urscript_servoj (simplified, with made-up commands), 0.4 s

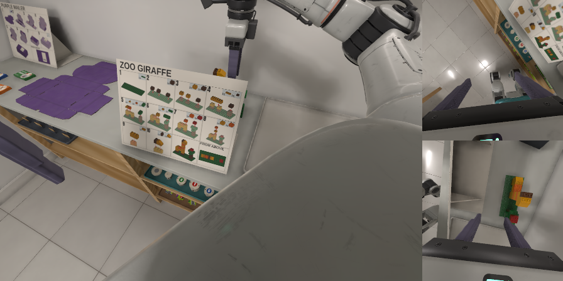R joints 96 62 -78 88 -89 108 -12, 477 -401 215, 0 -1 -100, 61 -79 1, 67. L joints 120 39 -86 113 121 -101 78, 346 139 295, 0 0 -100, 0 -100 0, 128. Torso joints 336. Base. Head -37 52. Camera 130 -45 499, 49 -37 -78, -60 -80 0
right: servoj([1.6771, 1.0832, -1.3601, 1.5302, -1.5457, 1.8802, -0.2043])
right: rq_move(121)
left: servoj([2.0919, 0.6845, -1.5069, 1.9809, 2.1080, -1.7565, 1.3609])
left: rq_move(0)
set_torso([0.336])
set_base([0.000, 0.000, 0.0000])
set_head([-0.6481, 0.9015])

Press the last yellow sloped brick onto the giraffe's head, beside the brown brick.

right: servoj([1.6684, 1.1230, -1.3488, 1.6068, -1.5162, 1.8877, -0.1609])
left: servoj([2.0921, 0.6840, -1.5072, 1.9816, 2.1070, -1.7559, 1.3616])
set_head([-0.6468, 0.9014])
